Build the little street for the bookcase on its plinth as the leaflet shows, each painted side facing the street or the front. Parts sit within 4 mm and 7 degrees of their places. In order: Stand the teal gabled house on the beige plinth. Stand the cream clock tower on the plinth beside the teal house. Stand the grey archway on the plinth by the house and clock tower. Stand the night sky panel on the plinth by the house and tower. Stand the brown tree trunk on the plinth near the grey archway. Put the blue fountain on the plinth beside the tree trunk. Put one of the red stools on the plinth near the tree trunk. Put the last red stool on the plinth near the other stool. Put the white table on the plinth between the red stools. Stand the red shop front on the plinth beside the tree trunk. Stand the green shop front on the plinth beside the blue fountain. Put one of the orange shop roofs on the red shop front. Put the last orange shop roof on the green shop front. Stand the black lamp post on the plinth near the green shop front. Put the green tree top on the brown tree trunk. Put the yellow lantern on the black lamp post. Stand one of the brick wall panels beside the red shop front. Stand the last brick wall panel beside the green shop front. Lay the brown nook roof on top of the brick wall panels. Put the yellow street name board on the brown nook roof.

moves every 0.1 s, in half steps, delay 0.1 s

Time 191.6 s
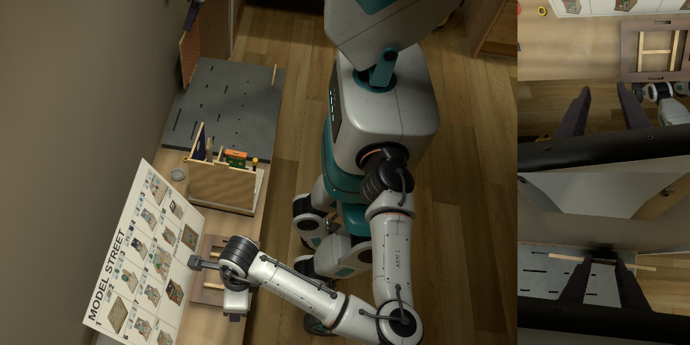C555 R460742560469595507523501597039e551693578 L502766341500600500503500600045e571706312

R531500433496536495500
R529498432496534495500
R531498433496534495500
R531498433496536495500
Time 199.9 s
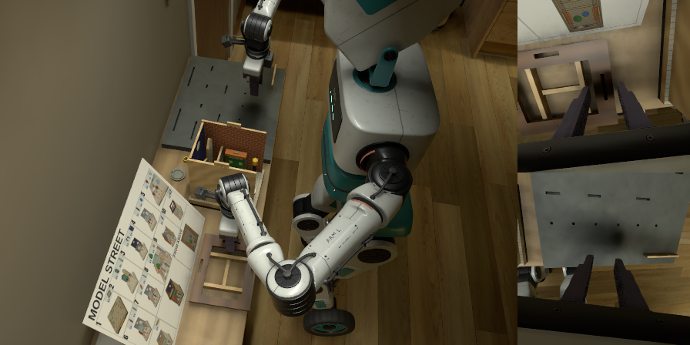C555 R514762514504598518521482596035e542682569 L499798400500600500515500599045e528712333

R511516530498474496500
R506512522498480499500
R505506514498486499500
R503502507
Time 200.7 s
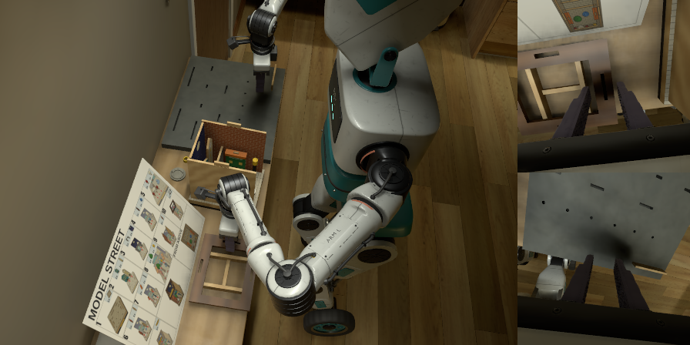C555 R517766521503599515498485599035e549688576 L499798399500600500515500599045e528712333

L498524499
L498520499
hold
hold
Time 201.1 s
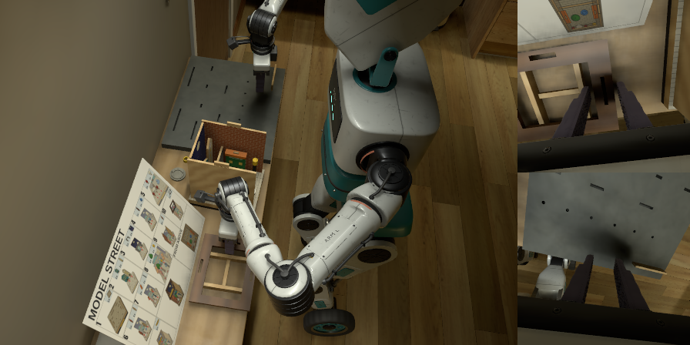C555 R517766521503599515499485599035e549688576 L499802400500600500514500599045e527714333

L500500500500500500479
hold
hold
hold
hold
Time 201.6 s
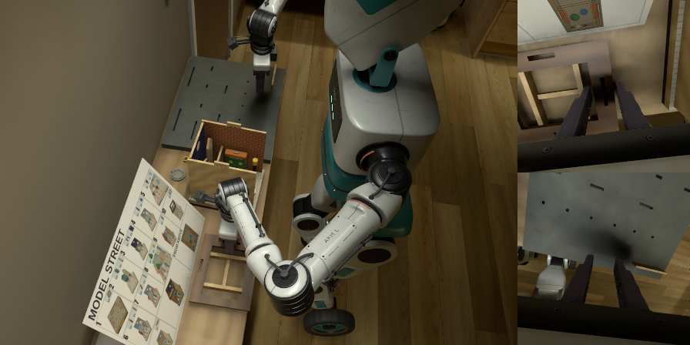C555 R517766521503599515499485599035e549688576 L499802400500600500514500599034e527714333

hold
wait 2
R503504507498492499497 L500480500
R506508516497486498500 L500456500
R510514527498478496500 L499428502e504462491
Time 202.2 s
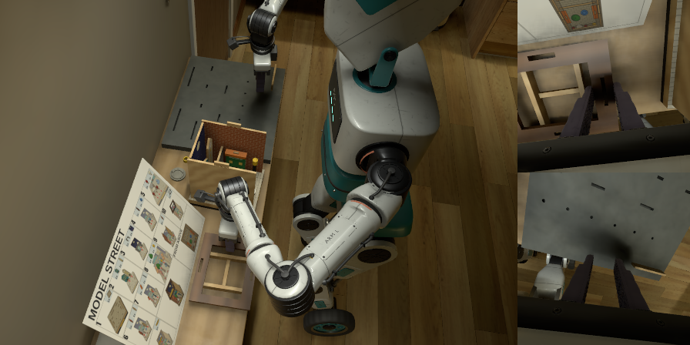C555 R517766522503599515495485599035e550688577 L499800400500600500514500599034e527713333

R511518535498468496500e541520525 L500406500500500500500
R512520538495464496500 L500396500
R512520538495466496497 L500394500
R514522539497466498500 L500396500
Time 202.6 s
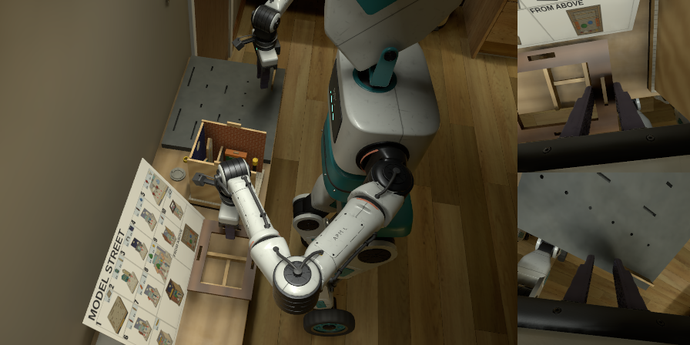C555 R520770529503599512472489595029e559693582 L499779400500600501514499599034e529704331

R514520539497464498500 L500396503498502499500
R514520539497464498500 L505400511498512499500
R512520538497464498500 L506406519498522499500
R512520538497464498500 L507424527500530500500
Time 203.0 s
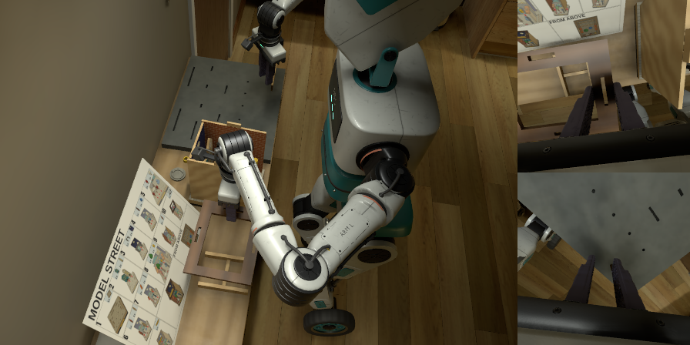C555 R522775538502600509447493585029e571701586 L499757401500600500520500598034e530696332

R514520539497464498497 L511444533500534500500e484466526
R512520541497464498500 L513462534499536502500
R512520541497464498496 L511470533499536502500
R512520538497464498500 L511476533500536500500
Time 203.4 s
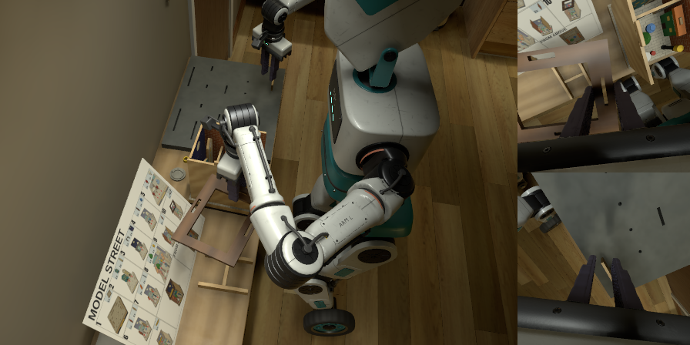C555 R525779546501600506426497567025e583709587 L502746408500600500545500589034e526689337

R512520538496464499500 L510480534500538500500
R512520538497464500500 L511482535500536500500
R514520539497464500500 L511484535499536502500
R514520539497464500497 L511488533499536502500
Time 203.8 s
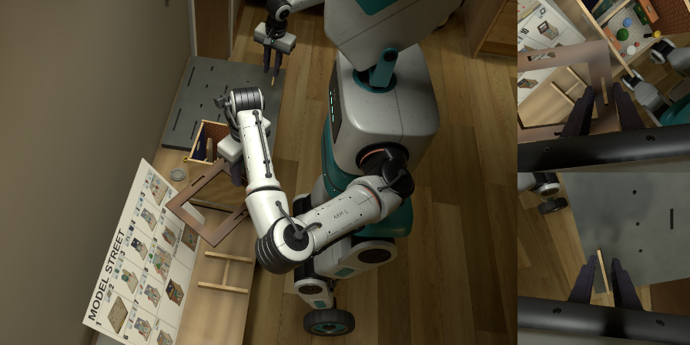C555 R528784555501600504411499545025e594714586 L504741416500600501568499573034e522687342

R512518538497466500500 L513490534500536500500
R510518534497470500500 L511492535500536500500
R509518529497474500500 L511496535499536502500
R506522519500482500500 L511498535499536502500
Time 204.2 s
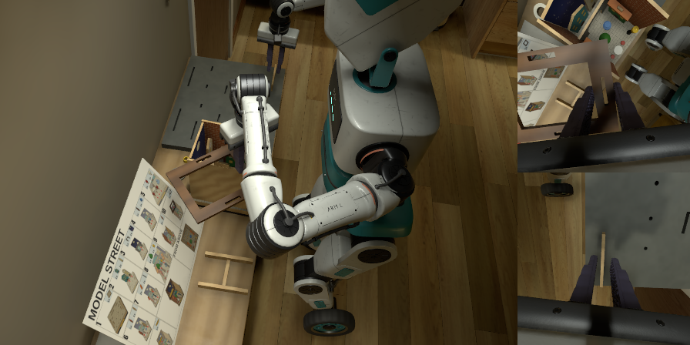C555 R531788563500600501402500522022e602717585 L507739423500600500586500551034e518686349

R505524511500488500500 L513500537500536500500
R501516506 L511504535500536500500e484496533
L511506535500536500500e485496531
L513508537500536503500e484502533
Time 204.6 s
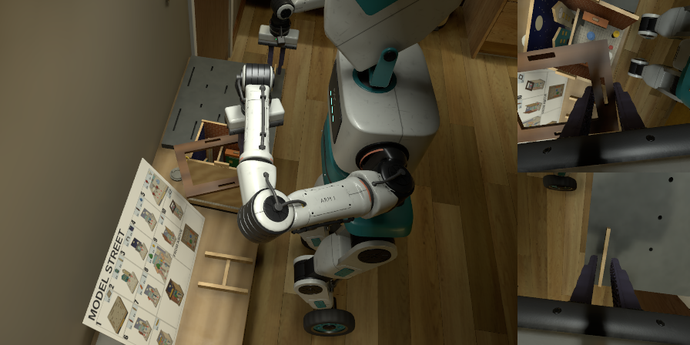C555 R531792565500600500401500514022e604718584 L510740431500600500597500526034e514686356

L513510537500536503500e484504533
Re501506498 L513510537500536500500e485504534
L511510535500536500500
L511510533502532501500
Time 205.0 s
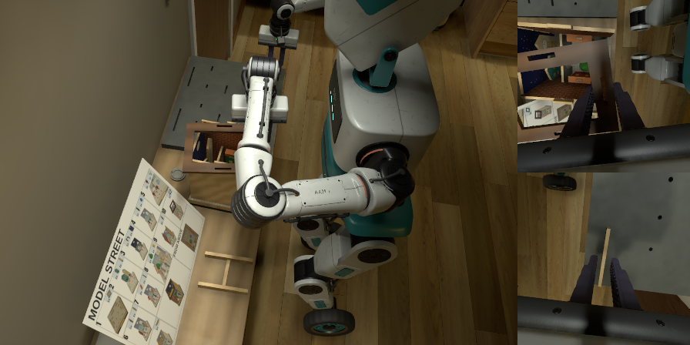C555 R531792565500600500401500514022e604718584 L513742439500600500600500498034e511686364

L509512529502526501500
L506518519500518503500
L502520511499510502500
L502512504500504500500
